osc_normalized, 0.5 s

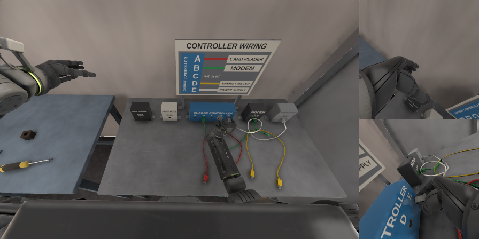R 560 -278 49, 91 -13 -39, -19 -97 -12, 0, tips 0 37 100, 12 56 106, 6 38 52, -8 36 47, -18 35 43. L 467 292 432, 62 -64 -45, -67 -73 11, 81, tips 13 10 103, 18 -89 104, 3 -89 105, -11 -90 102, -24 -88 86. Base. Camera 122 0 664, 57 1 -82, 2 -100 0

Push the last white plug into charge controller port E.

[-0.010, -0.017, -0.013, -0.002, 0.239, 0.075, 1.00, -0.013, -0.047, 0.040, -0.015, 0.037, 0.045, 0.000, 0.000, 0.000, 0.000, 0.000, 0.000, 0.000, 0.000, 0.000, -0.002, -0.001, 0.001, 0.000, 0.000, 0.000, -1.00, 0.000, 0.000, 0.000, 0.000, 0.000, 0.000, 0.000, 0.000, 0.000, 0.000, 0.000, 0.000, 0.000, 0.000, 0.000, 0.000, 0.000, 0.000]
